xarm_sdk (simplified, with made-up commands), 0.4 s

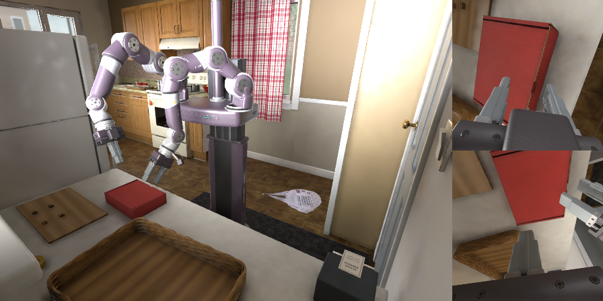R 549 -82 202, 4 42 -91, -99 11 1, 0. L 436 -49 77, 53 -24 -82, -84 3 -55, 53. Base. Camera 1064 709 566, -80 -48 -36, -52 86 1
right.set_servo_cartesian([548.8, -81.9, 202.3, 179.5, 24.7, -96.5])
right.set_gripper_position(0)
left.set_servo_cartesian([435.9, -48.5, 76.9, -146.1, -10.8, -99.2])
left.set_gripper_position(476)
base.move(0.0, 0.0, 0.0)

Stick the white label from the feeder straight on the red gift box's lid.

right.set_servo_cartesian([549.5, -82.3, 202.0, 179.5, 24.7, -96.5])
left.set_servo_cartesian([450.4, -52.2, 101.6, -132.4, -1.4, -91.7])
left.set_gripper_position(404)
base.move(-0.1, 0.2, 0.0)
